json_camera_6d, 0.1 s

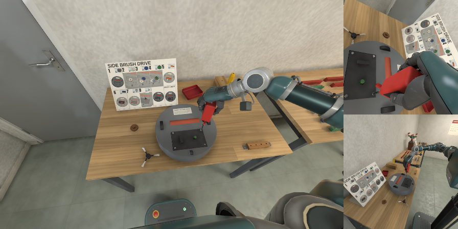R 158 -16 577, -2 58 81, -93 -31 20, 36, tips 14 20 125, 21 70 126, 4 72 126, -13 67 122, -28 65 110. Base. Camera 1492, 0 -59 -81
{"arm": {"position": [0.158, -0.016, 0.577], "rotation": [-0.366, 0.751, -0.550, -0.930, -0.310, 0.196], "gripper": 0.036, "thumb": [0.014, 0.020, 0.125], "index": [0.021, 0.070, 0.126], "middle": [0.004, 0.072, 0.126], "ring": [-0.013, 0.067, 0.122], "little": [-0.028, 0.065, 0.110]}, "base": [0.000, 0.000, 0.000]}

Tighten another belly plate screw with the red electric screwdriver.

{"arm": {"position": [0.158, -0.014, 0.579], "rotation": [-0.366, 0.751, -0.549, -0.930, -0.310, 0.196], "gripper": 0.021, "thumb": [0.013, 0.052, 0.115], "index": [0.020, 0.052, 0.120], "middle": [0.004, 0.063, 0.123], "ring": [-0.012, 0.061, 0.120], "little": [-0.028, 0.065, 0.110]}, "base": [0.000, 0.000, 0.000]}
